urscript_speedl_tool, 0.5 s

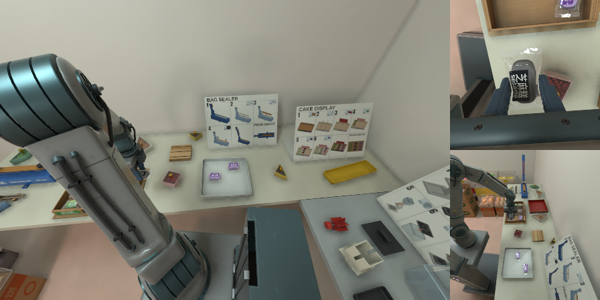R -348 564 412, 2 100 -5, -9 5 99, 37. Base. Head -86 46. Camera 723, 0 72 70, 100 0 0

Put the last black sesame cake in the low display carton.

speedl(in_tool([0.275, -0.035, 0.001, 0.05, 0.00, 0.00]), a=5)
rq_move(172)
set_base([0.000, 0.000, 0.000])
set_head([0.00, 0.00])
